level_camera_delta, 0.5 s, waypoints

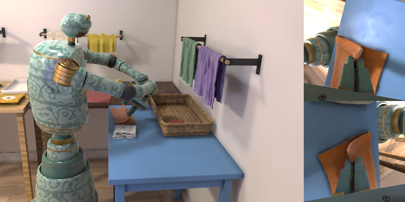R -111 662 1646, -59 79 -16, -76 -61 -21, 4. L -163 664 1840, -59 79 -16, 77 61 20, 4. Base. Camera 715, 1 33 94, 100 -4 0

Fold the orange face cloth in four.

R517523505499500502496 L517523505500500502496 B500500500
